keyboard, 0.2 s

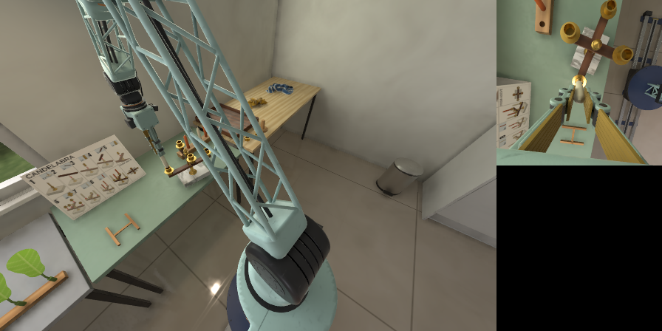R -461 566 643, 0 100 0, 80 0 -60, 20. Base. Camera 1602, 0 73 69, 100 0 0

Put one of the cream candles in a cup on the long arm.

> f8 s1 x20
